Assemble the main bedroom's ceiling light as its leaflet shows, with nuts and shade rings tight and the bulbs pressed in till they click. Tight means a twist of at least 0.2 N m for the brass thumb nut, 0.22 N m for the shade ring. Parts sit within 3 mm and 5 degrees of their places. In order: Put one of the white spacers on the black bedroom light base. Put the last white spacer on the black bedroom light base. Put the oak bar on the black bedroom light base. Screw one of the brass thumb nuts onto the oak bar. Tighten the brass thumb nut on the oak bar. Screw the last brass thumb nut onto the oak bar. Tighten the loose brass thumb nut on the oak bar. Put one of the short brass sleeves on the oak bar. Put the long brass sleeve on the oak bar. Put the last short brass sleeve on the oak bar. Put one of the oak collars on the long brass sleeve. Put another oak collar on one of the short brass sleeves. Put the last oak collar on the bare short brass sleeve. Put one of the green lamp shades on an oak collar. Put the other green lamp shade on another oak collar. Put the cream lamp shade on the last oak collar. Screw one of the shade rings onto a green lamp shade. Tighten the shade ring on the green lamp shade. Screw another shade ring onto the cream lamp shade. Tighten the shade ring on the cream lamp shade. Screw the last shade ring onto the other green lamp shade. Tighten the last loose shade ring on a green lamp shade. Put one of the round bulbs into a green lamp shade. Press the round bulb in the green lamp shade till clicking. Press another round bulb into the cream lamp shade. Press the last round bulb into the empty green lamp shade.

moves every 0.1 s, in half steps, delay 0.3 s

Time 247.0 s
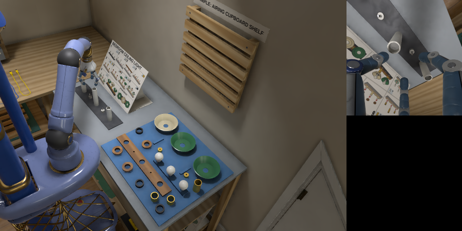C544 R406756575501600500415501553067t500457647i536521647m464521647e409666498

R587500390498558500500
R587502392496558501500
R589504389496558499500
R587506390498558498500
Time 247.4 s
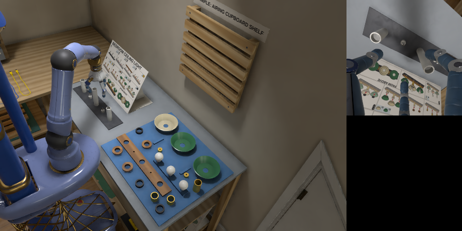C544 R424754552501600501441500580085t500449647i543525647m456525647e410657479

R585508390498558500500
R587510390498560500500
R587512392498560498500
R587514392498558498500
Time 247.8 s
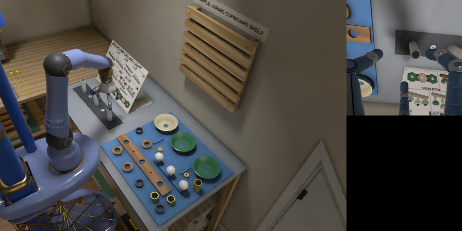C544 R439755532500600500473500596085t500449647i544526647m456526647e408653466

R587514392498558500500
R587518392498558500500
R587520392498560498500
R587524392498558498500
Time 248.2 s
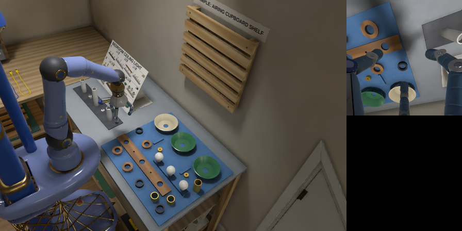C544 R458757507500600500520500598085t500449647i544526647m456526647e409651459

R585528392498552498500
R581532401498544498500
R571538411498534498500e559518521
R553542435498522498500
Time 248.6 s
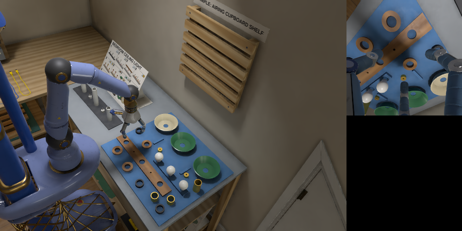C544 R476761484499600500558501581085t500449647i544526647m456526647e415652458

R533544461498512498500
R515536481
R505518493500502498500
hold
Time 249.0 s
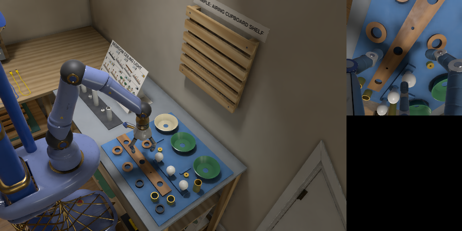C544 R489768467498600500576501565085t500449647i544526647m456526647e427656462

hold
R500540500
R500576500500502500500
R500582500
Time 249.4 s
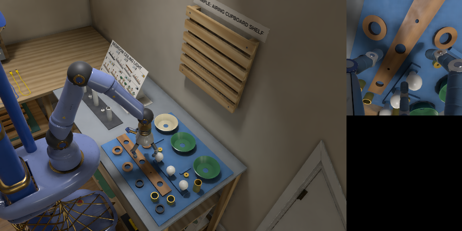C544 R492773464499600500578501562085t500449647i544526647m456526647e430657463

R500564500
R498546500
R500532500
R500516500
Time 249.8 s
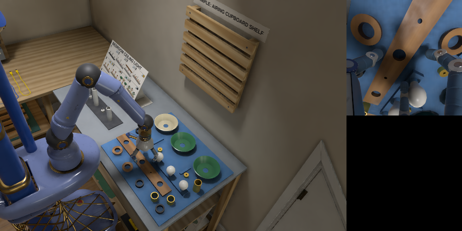C544 R492785464499600499579501562085t500449647i544525647m456526647e438662466

hold
hold
Rt500503500i498499500m502498500
Rt500505500i496497500m504497500
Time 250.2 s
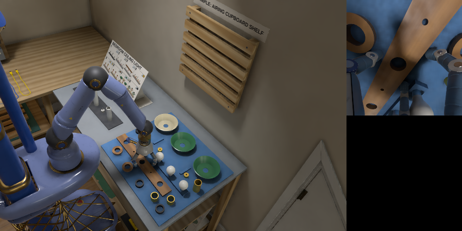C544 R492793464499600500579501562085t500449647i544525647m456526647e443665467

Rt500505500
Rt500505500i496497500m504498500
Rt500499500i496498500m504498500
Rt500499500i499500500m504497500
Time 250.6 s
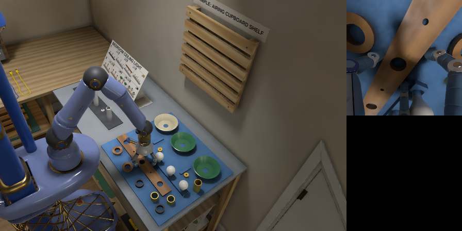C544 R492793464499600500579501562080t500452647i542524647m458524647e443665467

Rm504497500
Ri501500500m504497500
Rm504497500
Rm505497500
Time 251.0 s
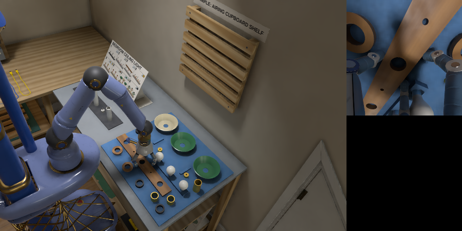C544 R492793464499600500579501562076t500452647i539523647m461523647e443665467

hold
Rt500503499i496498499m503498499
Rt500507499i491495498m506495498
Rt500511499i487493498m511492497
Rt500511499i490494498
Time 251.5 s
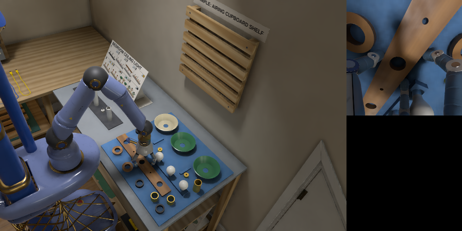C544 R492793464499600500579501562074t500451647i540523647m465521647e443665467

Rt500513498i493493498m510491497
Rt500513498i496493499m507491498
Rt500512498i497492499m506490498
Rm505490498
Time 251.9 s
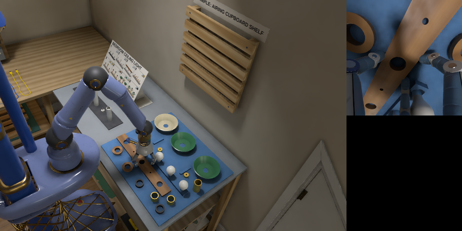C544 R492793464499600500579501562064t500453646i531521645m470520646e443665467

R500496500
R500482500
R500464500i498492499m504489498
R500442500
R498428502
R494430509
R482440524i499492499m503489498
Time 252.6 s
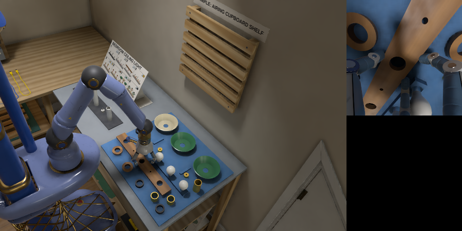C544 R492791464499600500579501562064t500453646i531520646m470520646e441663466

R464448548498500500500
R446450571
R436454590
R427460597
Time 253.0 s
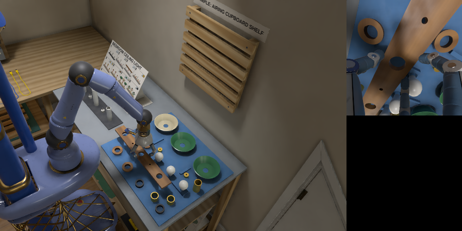C544 R491777465500600500579500561064t500452646i531519646m470519646e430658464

R424464602500498502500
R422466604
R422470604500498502500
R422472604
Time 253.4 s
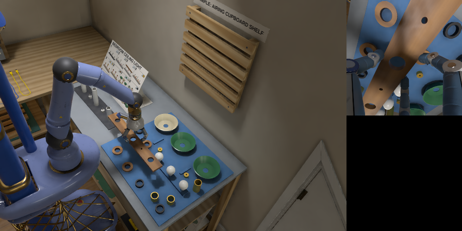C544 R479767481500600499579501561064t500452646i532519646m470519646e417653462

R423474606502498500500
R421476609
R423480606502498502500
R421480607
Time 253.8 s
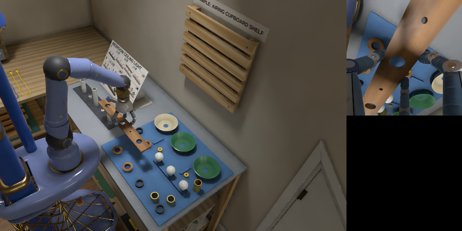C544 R462759505500600498578501562064t500452646i532519646m470519646e410652461

R421484607500498502500
R419486609
R419488611502498502500
R421490609i492495498m509494497e488522567
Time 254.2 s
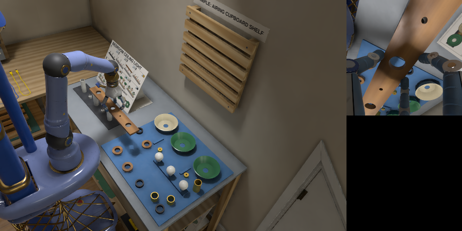C544 R446755528501600498577500563064t500452646i532519646m470519646e408653467

R421496607502498502500
R422502604
R432510594i495493498m505492498
R445520576
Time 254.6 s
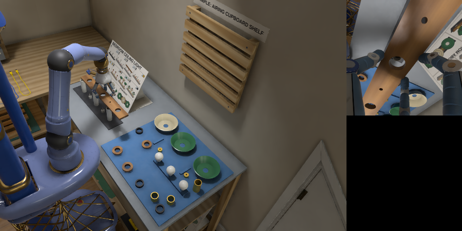C544 R429752551501600498577500564064t500452646i531519646m470519646e407657480

R465530549
R483536526i497493498m504490498
R494524509
R498508502
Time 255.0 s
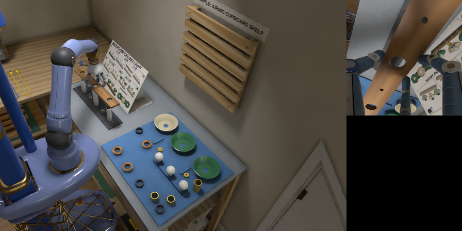C544 R415754570501600498577500564061t500453646i529520645m473520645e405664495

hold
Ri498492499m504490498
R502500500
R500506498
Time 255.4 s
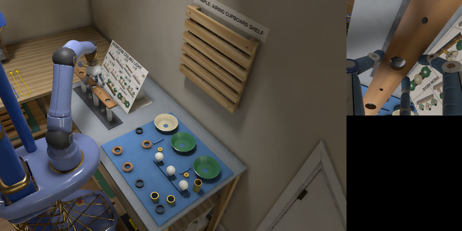C544 R412759573501600499576500564061t500453646i528520645m472520645e404666499

R498512498
R498514498
R500516498
R500524498i499492499m503490498
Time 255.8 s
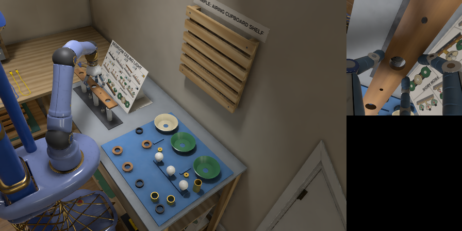C544 R413760573501600499576500565061t500452646i529519645m472519645e404666499

R500532500
R500538500
R500538500
R500536500m502490498
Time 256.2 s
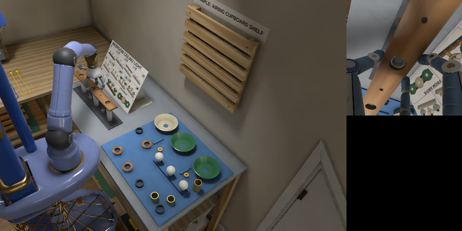C544 R412764573501600499576500565061t500452646i529519645m472519645e404667500

R500536498
R500538498
R500538500
R500538500i499493499m501489498
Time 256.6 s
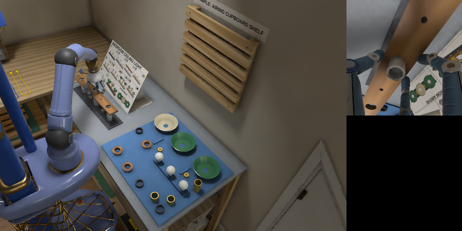C544 R412772573501600499576500565061t500452646i529519645m472519645e404670503

R500536500
R500536498
R500534498
R500522498
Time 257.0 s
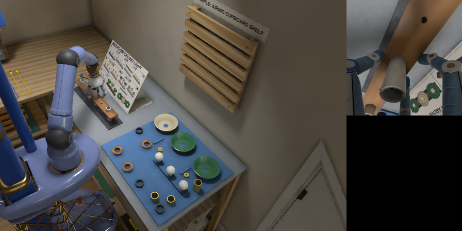C544 R412780573501600499576500565061t500452646i529519645m472519645e405673506

Ri500492499m501490499
hold
hold
R500498500t500507499i500496499m501496499
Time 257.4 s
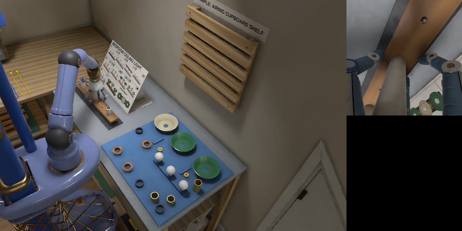C544 R412788573501600499576500565061t500452646i529519645m472519645e405676509

Rt500499500i499500500m500500499
Ri501500500m499500500
Rt500499500i502501500m498500500
Rt500498500i503501500m497500500
Rt500494500i510505501m490505501
Rt500494500i512506501m487506501
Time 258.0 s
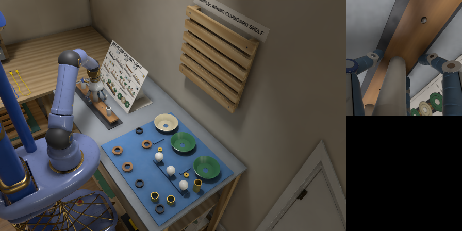C544 R412788573501600499576500565063t500451646i529520645m472520645e405676509

Rt500497500i511504501m488505501
Rt500501500
Rt500504500
hold
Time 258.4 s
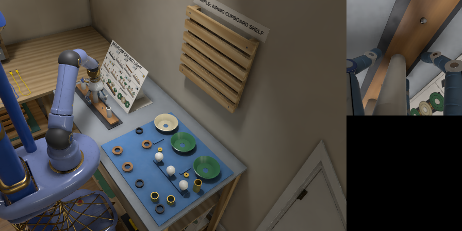C544 R412788573501600499576500565074t500447646i535522646m466522646e405676509

Rm499500500
hold
hold
R500478500
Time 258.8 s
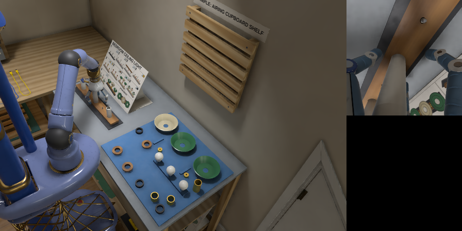C544 R412788573501600499576500565085t500448646i543525647m457526646e405676509

R502456498500498500500t500503500i498499500m502498500
R513440491500494500500t500508500i493496500m507496500
R529436482500490500500t500512500i490494500m510494500
R559440466500482500500t500512500i490494500m510494500
R586448451500470500500t500512500i489494500m510494500
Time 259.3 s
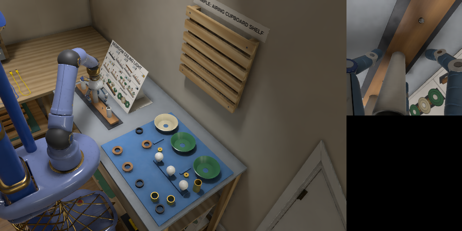C544 R412785573501600499576500565085t500449646i543525647m456525646e405674507

R605460441498458500500t500512500i489494500m510494500
R610470438498452500500t500501500i498499500m502499500
R612478436498448500500t500505499i493496498m507496498
R611484432498446500500t500504500i496498500m503498500
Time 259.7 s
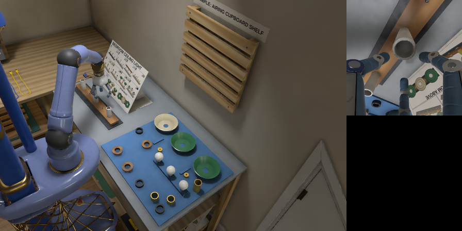C544 R424771566501600500566499575058t500463647i532519647m467519647e410666498

R611488428498446498500m504498500
R610492424500446498500t500501500i499499500m501500500
R605496421500446500500t500505498i493496497m507496498
R602498417498446500500t500501500i499499500m501500500
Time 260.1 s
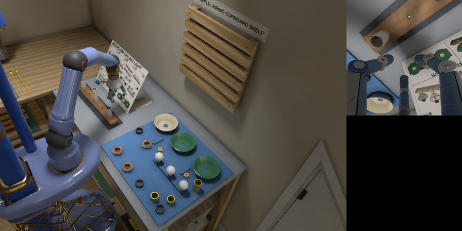C544 R447766553500600499535501594042t500471646i524514646m475514646e419662488

R600500414498446500500t500504499i495497499m504498499
R595504411498446498500t500498501i503502501m498501501
R592508405500446498500m498501501
R587510402500446500500i504502501
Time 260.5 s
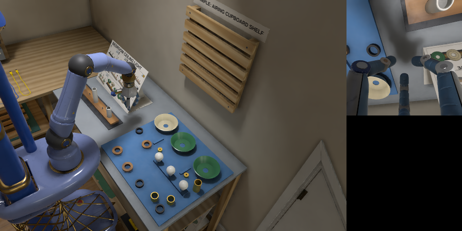C544 R466765538500600500501500600033t500475645i521512645m478513645e427661479

R585512398500446500500
R581516399500446498500
R580522397500448498500
R575526400498452500500
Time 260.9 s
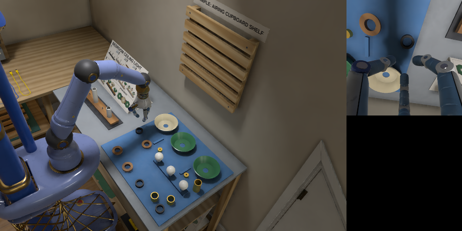C544 R486766519500600499463501593036t500474646i522513646m477513646e435661471

R567532412498462500500
R554536429500472498500
R534540455500484498500
R518540478500492498500e521518502
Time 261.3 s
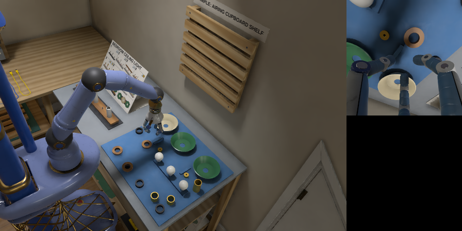C544 R504771494499600499428500570038t500473646i523513646m477514646e444664463

R507526493
hold
hold
hold
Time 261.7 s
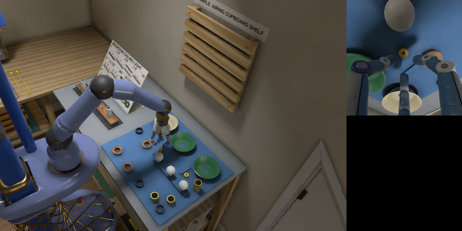C544 R512778484499600499419500559038t500473646i523513646m477514646e451669459

hold
hold
R500514500
R498528500
R498544500
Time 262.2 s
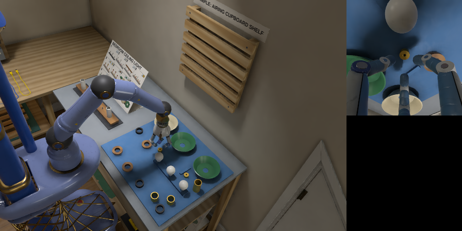C544 R512780483500600499419500559038t500473646i523513646m477514646e451669460

R500548500t500502500i498499500m502499500
R500544500t500504500i496498500m504498500
R500532502t500504500
R498518500t500504500i496498500m504498500
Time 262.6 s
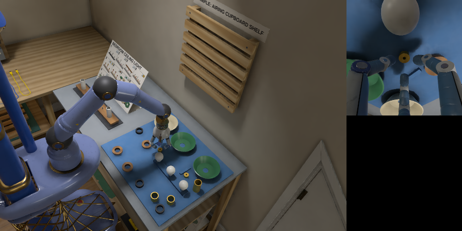C544 R512785484500600499419500559038t500473646i523513646m477514646e454671460

Rt500504500i496498500m504497500
Rt500504500i496498500
Rt500504500i496497500m504497500
Rt500499500i496497500m504498500
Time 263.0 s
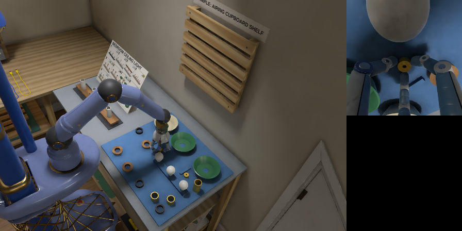C544 R512793484499600499419500559029t500478646i520511647m481512646e457675461

Rt500503499i496497498m504498498
R500496502t500509496i488493494m511494494
R497480505500498500500t500516493i482490489m518490489
R490462510500494500500t500517492i480490488m519489489
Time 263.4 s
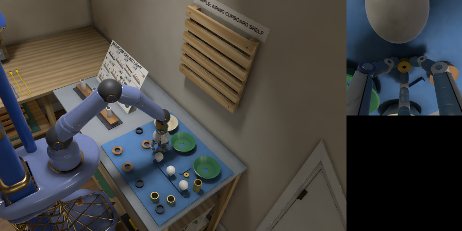C544 R512793484500600499419500559023t500480647i517510647m483510647e457674461

R475448527500486500500t500515492m518489489
R458442549500478500500
R440442572500468500500i481489488
R430446591500458500500t500514493
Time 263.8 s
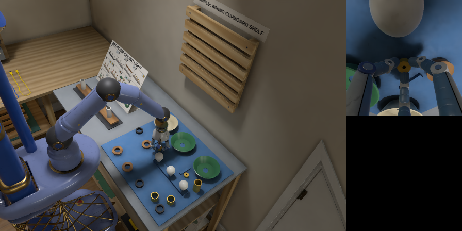C544 R511789485500600499418500557019t500482646i516509646m485509646e455672461

R429456599498450502500
R430462605498444502500
R431468609500442502500
R431472611502440500500
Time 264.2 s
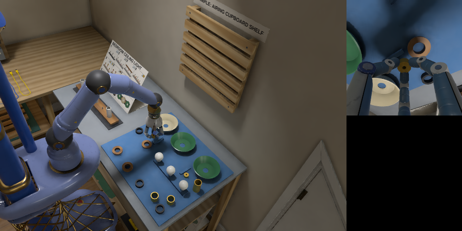C544 R500777499501600499407501538019t500482646i515509646m485509646e445665464

R433476610500440500500
R436478612500442502500
R434482612500442502500
R432484615502440502500
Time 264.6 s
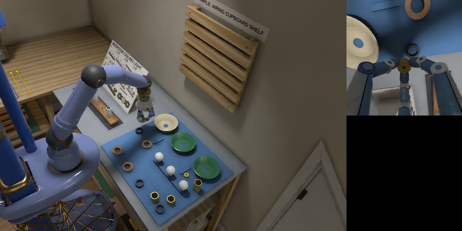C544 R486770521501600499400501497019t500482646i515509646m485509646e440664470

R432486613502442500500
R430488611502442500500
R425490608502442500500
R420492603502442500500
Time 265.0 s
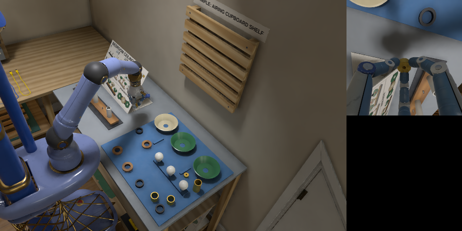C544 R472766545500600498411500455019t500482646i515509646m485509646e441668480

R410496596500442500500
R405500589500442500500i481490488m518488489
R395502577502442502500
R386506562502442502500
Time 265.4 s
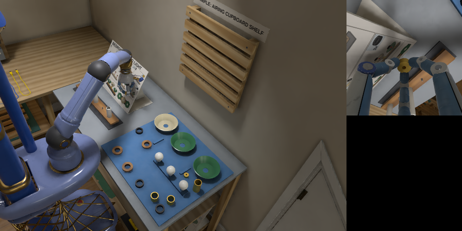C544 R457764568501600498437500422019t500482646i515509646m485509646e440676493

R378510542502442500500
R373514526502442500500
R373520508502448500500
R377526495500456500500
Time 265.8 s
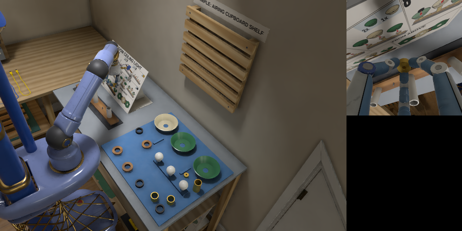C544 R439764583501600498470499405019t500482646i515509646m485509646e434684506

R394532488500466502500
R416538487500476502500
R449542491500486502500
R477540496e488508510
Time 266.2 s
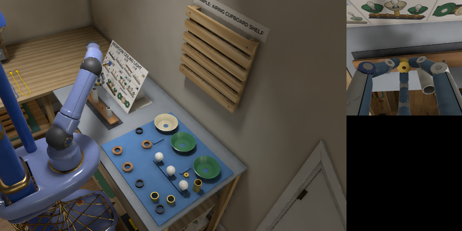C544 R409769588502600499512499401019t500482646i515509646m485508646e426685512

R496526499e495504505
hold
hold
hold
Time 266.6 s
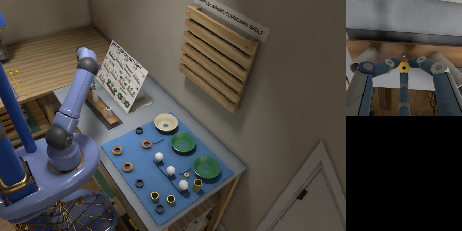C544 R397777586502600499525499403019t500482646i515509646m484508646e422687515

R500518500
R502536500
R502536500
R502522500
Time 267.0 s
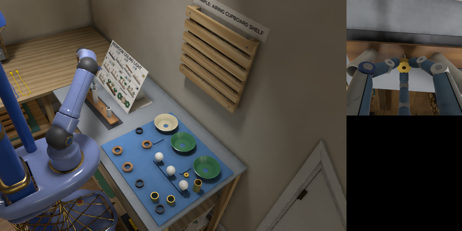C544 R397779586501600499524499403019t500482646i515509646m484508646e422687515

R500514500
R500512500t500512495i485491492m515490491
Rt500514493i483490490m518489489
Rt500512495i485491492m516490491
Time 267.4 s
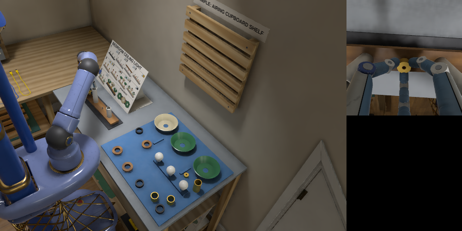C544 R397785586501600499524499403019t500482646i515509646m484508646e422690517

Rt500514494i483489490m518489489
Rt500512495i485490492m516490491
R500500500502508500500t500516492i481488488m521487487
R500500500500548500500t500517491i479487486m522486485
